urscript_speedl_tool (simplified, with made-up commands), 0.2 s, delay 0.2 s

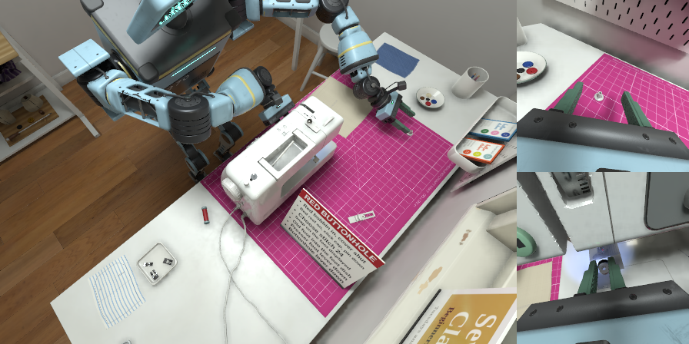R 94 778 500, 55 59 -60, -73 0 -68, 20. L 530 836 584, 81 42 -41, -45 0 -89, 70. Base. Camera 896, -2 91 42, 100 3 0

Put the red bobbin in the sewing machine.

right: speedl(in_tool([-0.016, 0.002, 0.036, 0.00, 0.00, 0.00]), a=5)
right: rq_move(215)
left: speedl(in_tool([0.000, 0.000, 0.000, 0.00, 0.00, 0.00]), a=5)
left: rq_move(93)
set_base([0.000, 0.000, 0.00])
